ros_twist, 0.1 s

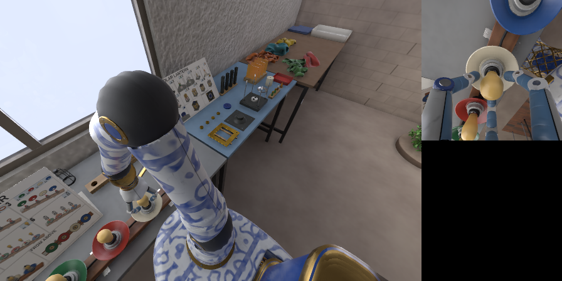R 356 56 948, 1 0 -100, -99 16 -1, 49, tips 0 -33 147, 29 17 147, -28 16 146. Base. Camera -12 90 1602, 40 -51 -76, -78 -62 0

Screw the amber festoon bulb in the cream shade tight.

twist: {linear: {x: 0.000, y: 0.000, z: 0.000}, angular: {x: -0.01, y: 0.02, z: 0.06}}
gripper: {position: 0.050}
thumb: {thumb_x: 0.000, thumb_y: 0.000, thumb_z: 0.000}
index: {index_x: 0.000, index_y: 0.000, index_z: 0.000}
middle: {middle_x: 0.000, middle_y: 0.000, middle_z: 0.000}
cmd_vel: {linear: {x: 0.000, y: 0.000}, angular: {z: 0.00}}
